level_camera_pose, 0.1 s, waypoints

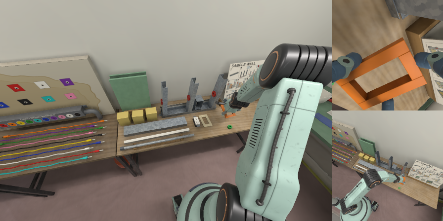R 444 642 554, 24 84 48, 67 -50 54, 75, tips 0 -45 146, 39 23 146, -40 23 146. Base. Head -12 50. Camera 759, 0 77 64, 100 0 0
R611660389524584548567450554075t500500500i500500500m500500500 B500500500 E500500

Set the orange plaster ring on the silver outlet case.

R604650389522562575567434534060t500510498i488493498m513492497 E503500
